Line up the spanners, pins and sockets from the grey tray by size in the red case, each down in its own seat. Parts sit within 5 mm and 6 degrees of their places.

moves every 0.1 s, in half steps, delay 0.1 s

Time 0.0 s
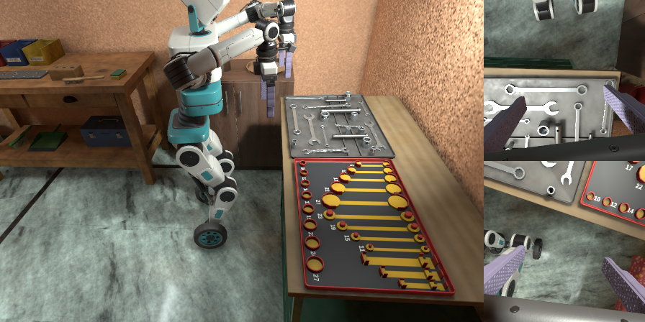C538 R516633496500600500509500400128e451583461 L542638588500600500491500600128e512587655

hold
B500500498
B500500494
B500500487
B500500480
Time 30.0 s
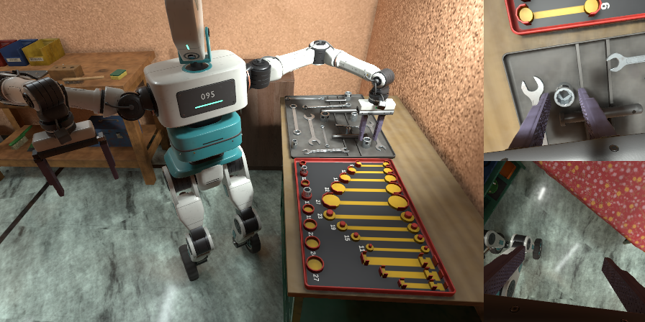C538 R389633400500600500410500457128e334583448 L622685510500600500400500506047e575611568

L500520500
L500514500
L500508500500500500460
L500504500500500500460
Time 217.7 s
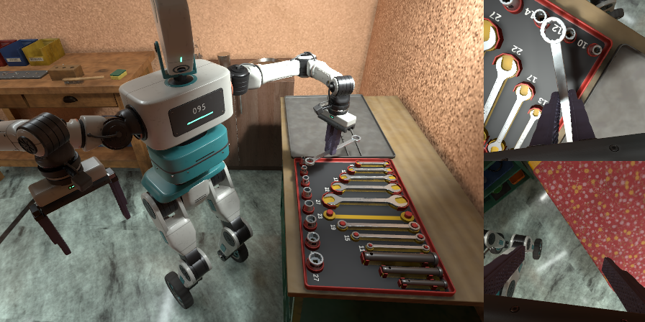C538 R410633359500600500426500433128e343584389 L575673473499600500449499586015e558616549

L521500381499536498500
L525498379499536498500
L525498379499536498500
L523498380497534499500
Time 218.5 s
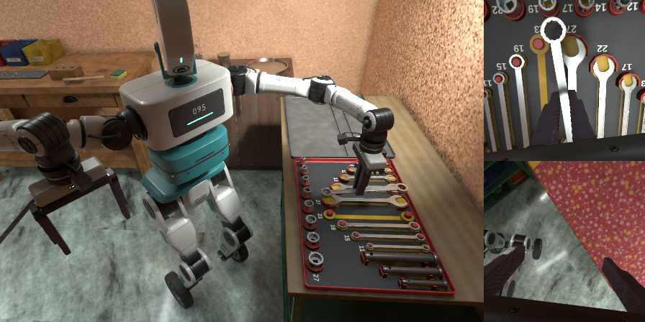C538 R410633359500600500426500433128e343584389 L585675422499600501499499600015e564618495

L514542452498514496500
L509536481498506496500
L505520498
hold
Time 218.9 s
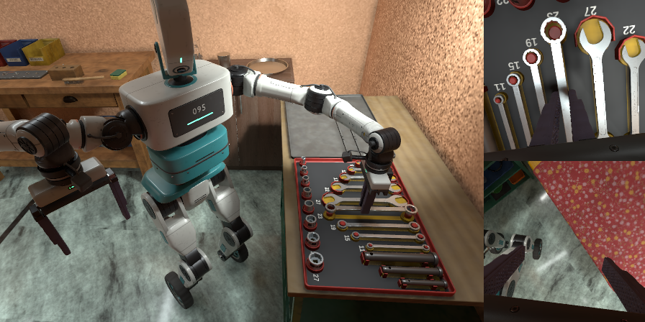C538 R410633359500600500426500433128e343584389 L587684413500600501509499600015e559620482

hold
hold
L500504500
L500512500
L498518501
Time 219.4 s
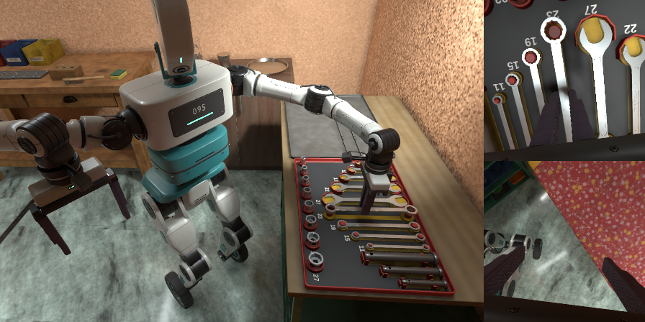C538 R410633359500600500426500433128e343584389 L587684413500600500508500600015e559621482

L501520502
L501518502
L500512500
L500508500
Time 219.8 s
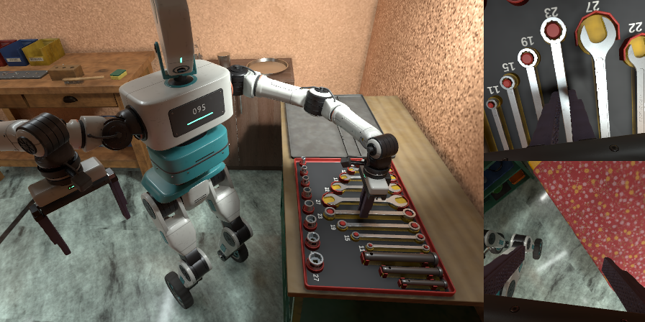C538 R410633359500600500426500433128e343584389 L587689413500600500508500600015e559623482

L500506500500500500510
L500502500500500500507
hold
hold
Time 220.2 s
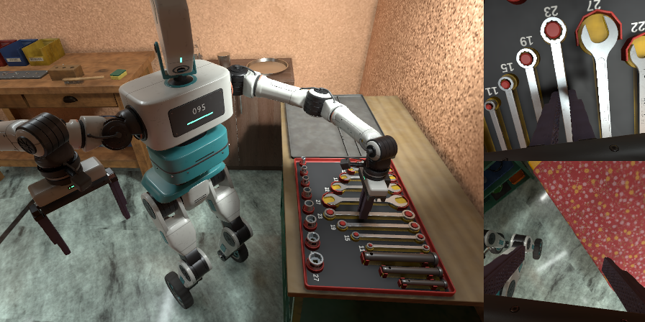C538 R410633359500600500426500433128e343584389 L587690413500600500508500600023e559623482

L500498500
L500492500
L500480500
L500464500
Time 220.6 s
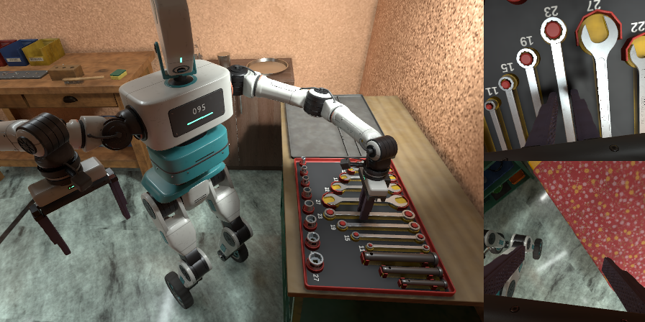C538 R410633359500600500426500433128e343584389 L587689413500600500508500600022e559623482

L500448500
L500440500
L498434501
L495418504
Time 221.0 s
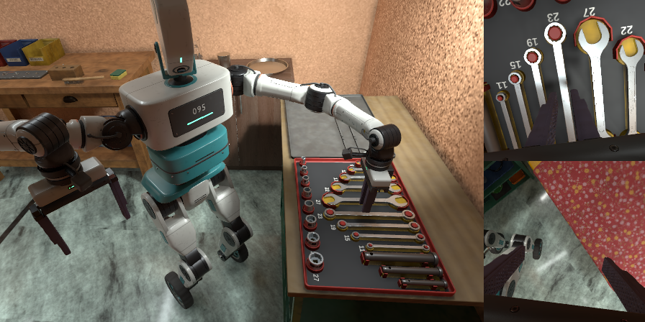C538 R410633359500600500426500433128e343584389 L587681413500600500508500600022e559618482

L491404509500500500540
L482400519500500500540
L472410530501500502540
L462444543501500502540e517472549
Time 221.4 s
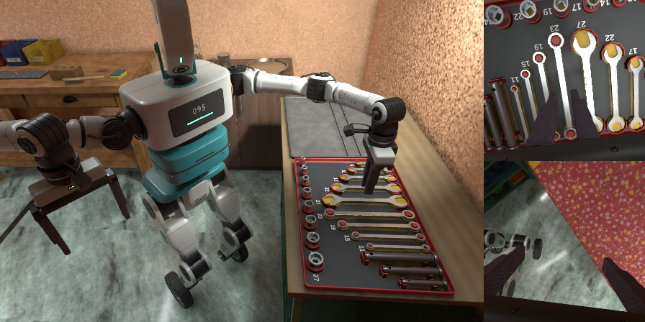C538 R410633359500600500426500433128e343584389 L585660415501600500508500600022e560610484

L456478548500500500540e521478563
L463498540500500500540e515486554
L475504527501500502540e508492534
L487502510502500504540
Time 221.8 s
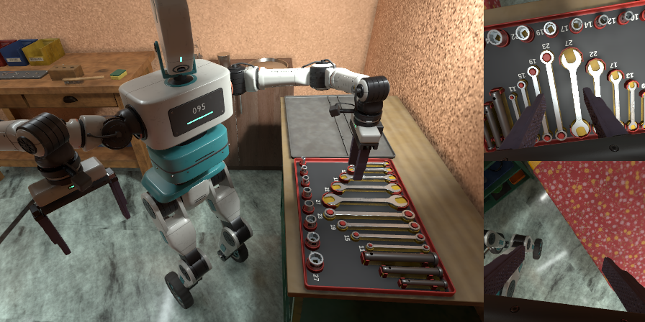C538 R410633359500600500426500433128e343584389 L578652423501600499508500600062e563605496

L496500502501500502540
L500502500501500502525
L500502500
L500502500500500500500
